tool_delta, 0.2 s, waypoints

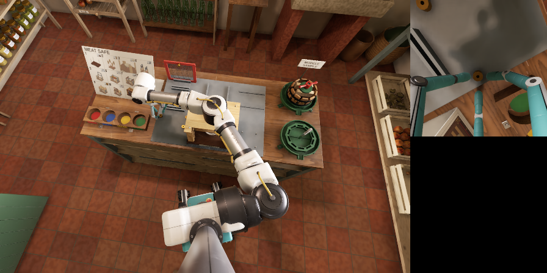R -281 1011 541, 0 100 0, -93 0 -36, 33, tips 0 -23 199, 20 11 199, -20 11 199. Base. Camera 1072, 0 93 36, 100 0 0

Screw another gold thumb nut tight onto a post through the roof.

R500501501500500499500t500500500i500500500m500500500 B500500500
